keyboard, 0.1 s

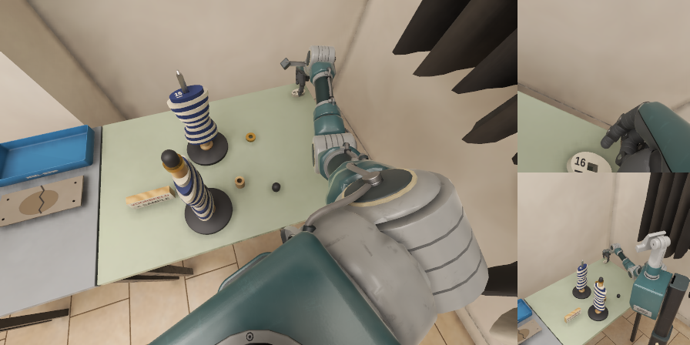R 162 608 696, 0 100 0, -7 0 100, 30, tips 15 16 124, 15 78 125, 6 43 74, -10 40 66, -21 39 60. Base. Head -34 63. Camera 652, 0 89 45, 100 0 0

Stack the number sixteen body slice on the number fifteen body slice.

> d2 f8 w3
